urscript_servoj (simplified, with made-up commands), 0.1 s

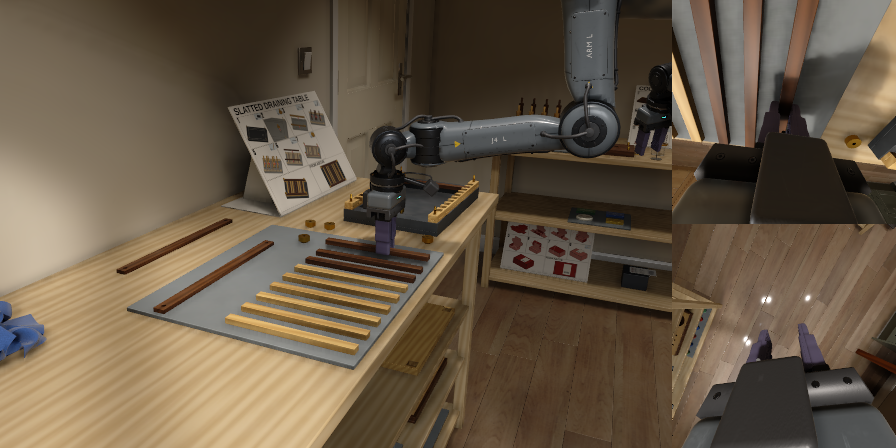R joints -14 8 10 114 -5 -83 3, 408 -378 144, 29 -20 -94, -10 -98 18, 40. L joints -8 -12 50 101 22 -86 -27, 212 488 32, 0 0 -100, 72 -70 0, 16. Torso joints 668. Base. Camera -825 956 469, 89 -31 -32, -33 -94 0
right: servoj([-0.2439, 0.1406, 0.1766, 1.9914, -0.0793, -1.4501, 0.0476])
right: rq_move(146)
left: servoj([-0.1455, -0.2163, 0.8701, 1.7641, 0.3859, -1.5003, -0.4749])
left: rq_move(211)
set_torso([0.668])
set_base([0.000, 0.000, 0.0000])

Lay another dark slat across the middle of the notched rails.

left: servoj([-0.1832, -0.1974, 0.8239, 1.8439, 0.4033, -1.5774, -0.4458])
left: rq_move(225)
